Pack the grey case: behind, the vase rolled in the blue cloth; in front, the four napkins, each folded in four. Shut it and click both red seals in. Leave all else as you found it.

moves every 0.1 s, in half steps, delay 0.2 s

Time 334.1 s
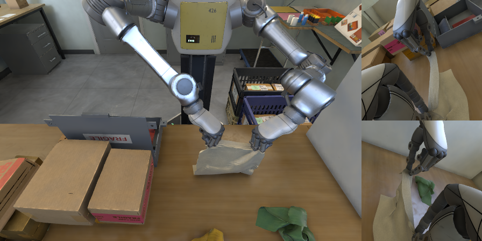C544 R526624354501600499579499439000t517543633i518558635m507548568r489547560e444524413 L567624349499600500594501533000t517457633i518441634m507452568r489453560e638593427

R504442536t501511496 L506438536t501489496
R504450540t501511496 L504448540t501489496
R504460540t501511496 L504460540t501489496
R502472538t501511496 L502470538t501489496
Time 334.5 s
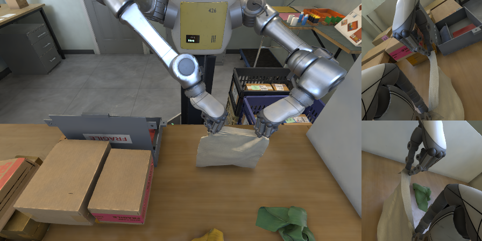C544 R527611360501600499579499439000t517543633i518558635m507548568r489547560e443513418 L569611355499600500594501533000t517457633i518441634m507452568r489453560e643588429

R502482536t501511496 L502480536t501489496
R502488538t501511496 L502488536t501489496
R500490538t501511496 L502490538t501489496
R500492536t501511496 L500490538t501489496
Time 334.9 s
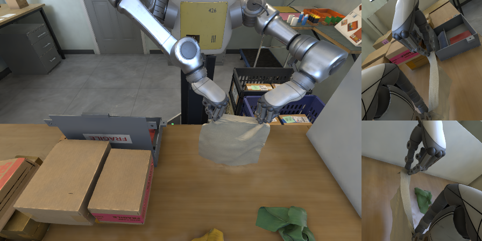C544 R528606367500600499579499439000t517543633i518558635m507548568r489547560e440510420 L570606363499600500594501533000t517457633i518441634m507452568r489453560e648587432

R500496534t501511496 L500494536t501489496
R500498528t501511496 L500496528t501489496
R500498520t501511496 L502496520t501489496
R500498514t501511496 L500498512t501489496
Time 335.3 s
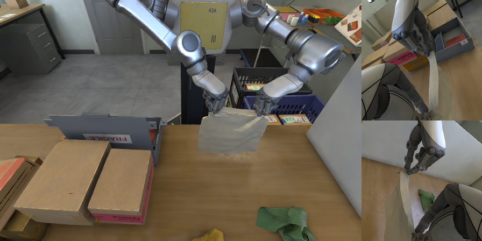C544 R529605375500600499579499439000t517543633i518558635m507548568r489547560e436511421 L570605371499600500594501533000t517457633i518441634m507452568r489453560e651587436

Rt501511496 Lt501489496
Rt501511496 Lt501489496
Rt501511496 Lt501489496
Rt501511496 Lt501489496
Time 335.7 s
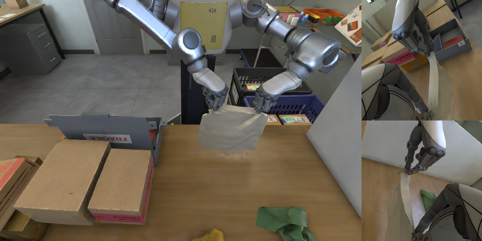C544 R529605377500600499579499439000t517543633i518558635m507548568r489547560e436511421 L571605373499600500594501533000t517457633i518441634m507452568r489453560e652587437

Rt501511496 Lt501489496
Rt501511496 Lt501489496
R496500504t501511496 Lt501489496
Rt501511496 Lt501489496
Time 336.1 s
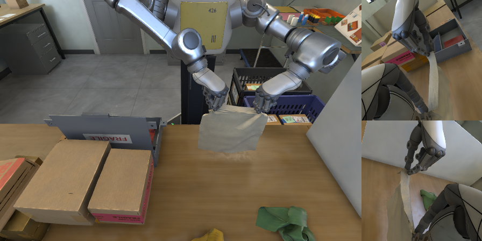C544 R529604377500600500579499439000t517543633i518558635m507548568r489547560e436511421 L570605372499600500594501533000t517457633i518441634m507452568r489453560e652587437

Rt501511496 Lt501489496
Rt501511496 Lt501489496
R498498502t501511496 Lt501489496
Rt501511496 Lt501489496
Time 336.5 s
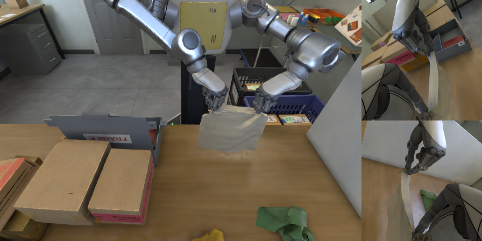C544 R529605377500600499579499439000t517543633i518558635m507548568r489547560e435512421 L570605372499600500594501533000t517457633i518441634m507452568r489453560e652587437

Rt501511496 Lt501489496
Rt501511496 Lt501489496
Rt501511496 Lt501489496
R498500508t501511496 L500500508t501489496
R500500518t501511496 L500502520t501489496
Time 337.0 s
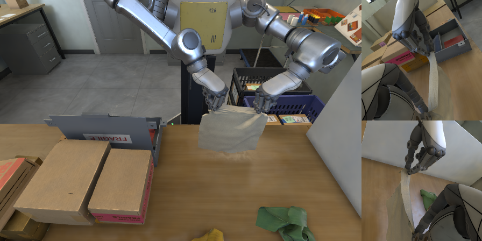C544 R529605377500600500579499439000t517543633i518558635m507548568r489547560e435512421 L570605372499600500594501533000t517457633i518441634m507452568r489453560e652587437

R500502532t501511496 L502504532t501489496
R500506544t501511496e490512498 L502506542t501489496
R500510548t501511496 L502510546t501489496
R502512546t501511496 L502512546t501489496
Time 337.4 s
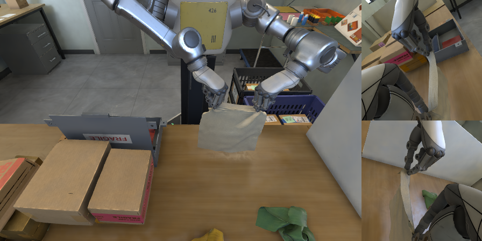C544 R529606382500600499579499439000t517543633i518558635m507548568r489547560e433514421 L571606378499600500594501533000t517457633i518441634m507452568r489453560e655588440

R502514540t501511496 L502516540t501489496
R500516530t501511496 L502518530t501489496
R500516520t501511496 L500518518t501489496
R498518508t501511496 L498518506t501489496
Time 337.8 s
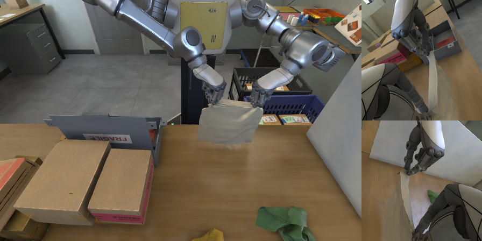C544 R530609390500600499579499439000t517543633i518558635m507548568r489547560e431518420 L572609386499600500594501533000t517457633i518441634m507452568r489453560e659590446

R496520494t501511496 L498520494t501489496
R496524484t501511496 L498522484t501489496
R496524478t501511496 L496522480t501489496
R496522478t501511496 L496520476t501489496
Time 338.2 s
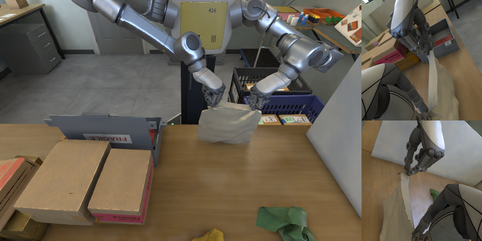C544 R530613389500600500579499439000t517543633i518558635m507548568r489547560e431523418 L572614385499600500594501533000t517457633i518441634m507452568r489453560e658592447

R496518476t501511496 L496520476t501489496
R496516472t501511496 L496518474t501489496
R494518470t501511496e512512492 L498516470t501489496
R494518470t501511496e512510492 L496516468t501489496
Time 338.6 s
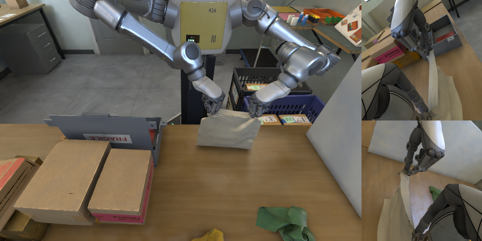C544 R529618384500600500579500439000t517543633i518558635m507548568r489547560e432526417 L571619380499600501594501533000t517457633i518441634m507452568r489453560e655594444

R496518470t501511496e512512492 L496518470t501489496
R496520470t501511496 L496520472t501489496
R496522472t501511496 L496522472t501489496
R494522472t501511496 L496522470t501489496
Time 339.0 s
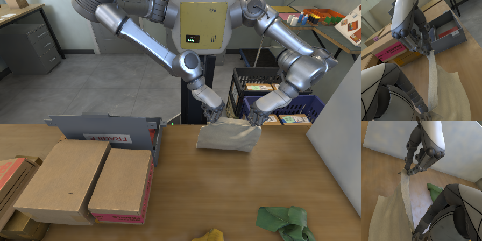C544 R529623376500600500580500439000t517543633i518558635m507548568r489547560e434529415 L570624372499600501594501533000t517457633i518441634m507452568r489453560e651596441

R494524472t501511496 L496524470t501489496
R496526472t501511496 L496526472t501489496
R496528472t501511496 L498528472t501489496
R496530472t501511496 L498528472t501489496
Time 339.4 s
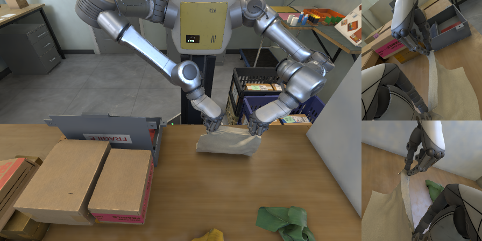C544 R528628370500600500580500439000t517543633i518558635m507548568r489547560e436533413 L570629366499600501594501533000t517457633i518441634m507452568r489453560e647598438

R494532472t501511496 L496528472t501489496
R496532472t501511496 L496530472t501489496
R496530472t501511496 L496530474t501490496
R496526476t501511496 L496528478t501490496
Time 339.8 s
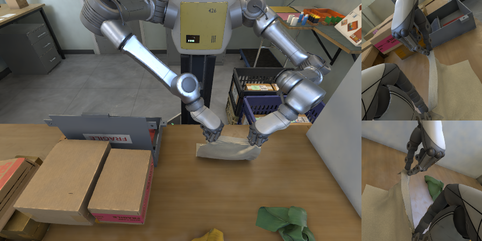C544 R527636363500600500580500439000t517543633i518558635m507548568r489547560e439538411 L569636359499600501594501533000t517457633i518441634m507452568r489453560e643601436

R496522482t501511496 L498522482t501490496
R496518488t501511496 L498516488t501489497
R498510494t501511496 L498510494t501489497
Rt501511496 Lt501489496
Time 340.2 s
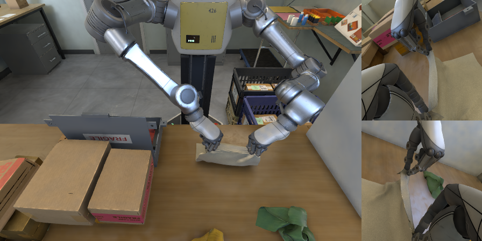C544 R527641358500600500580500439000t517543633i518558635m507548568r489547560e441543410 L569642354499600501594501533000t517457633i518441634m507452568r489453560e639602434

Rt501511496 Lt501489496
R498498504t501511496 Lt501489496
Rt501511496 Lt501489496
Rt501511496 Lt501489496
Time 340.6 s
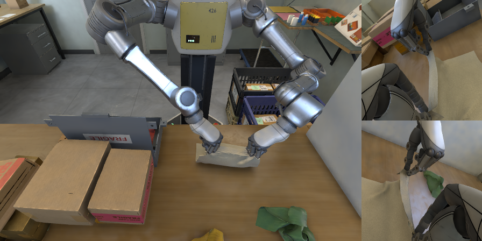C544 R527641358500600500579499439000t517543633i518558635m507548568r489547560e441543410 L569642354499600500594501533000t517457633i518441635m507452568r489453560e639603434

Rt501511496 Lt501489496
R498500498t501511496 L498500496t501489496
R498504494t501511496 L498502490t501489496
R498506488t501511496 L498506486t501489496
R496510486t501511496 L498508482t501489496
R496510488t501511496 L498510482t501489496
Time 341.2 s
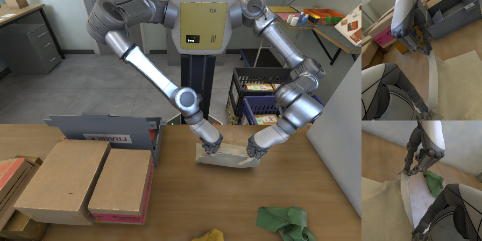C544 R527642357500600500580499439000t517543633i518558635m507548568r489547560e442544409 L569643352499600500594501533000t517457633i518441635m507452568r489453560e638603432

R498512490500500500500t501511496 L496512486t501489496
R498512496t501511496 L498512494t501489496
R498510504t501511496 L500510502t501489496
R498508514t501511496 L500508514t501489496
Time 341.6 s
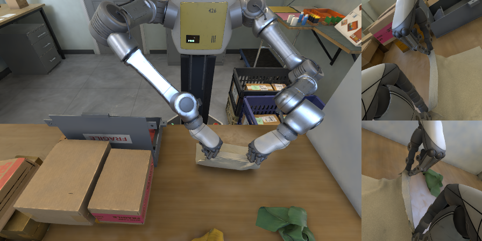C544 R526645354500600500580500439000t517543633i518558635m507548568r489547560e444545409 L568646349499600500594501533000t517457633i518441635m507452568r489453560e635603431

R500508526t501511496 L500506524t501489496
R502506532t501511496 L502506530t501489496
R500508534t501511496e488520502 L502506532t501489496
R500512532t501511496e490518502 L502510532t501489496
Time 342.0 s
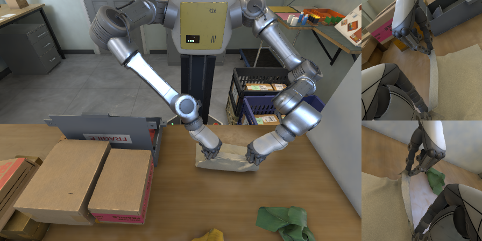C544 R527647357500600500579500439000t517543633i518558635m507548568r489547560e441549409 L568648352499600500594501533000t517457633i518441635m507452568r489453560e637605434

R500516530t501511496 L502514530t501489496
R502518530t501511496 L502516530t501489496
R502518532t501511496 L502514530t501489496
R500518532t501511496 L500516530t501489496
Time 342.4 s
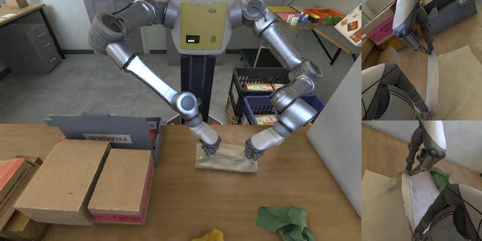C544 R527650363500600500579499439000t517543633i518558635m507548568r489547560e438554410 L569651358499600500594501533000t517457633i518441635m507452568r489453560e641608438

R500516528t501511496 L500516530t501489496
R500516526t501511496 L502516528t501489496
R500516526t501511496 L502514526t501489496
R500514524t501511496 L502514526t501489496
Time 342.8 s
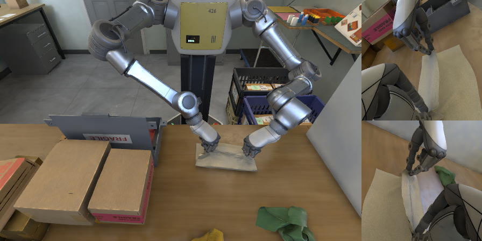C544 R528654369500600500579500439000t517543633i518558635m507548568r489547560e435560411 L570655364499600500594501533000t517457633i518441635m507452568r489453560e643610443

R500514524t501511496 L500512526t501489496
R500514522t501511496 L500512526t501489496
R500514520t501511496 L500510524t501489496
R500514518t501511496 L502512522t501489496
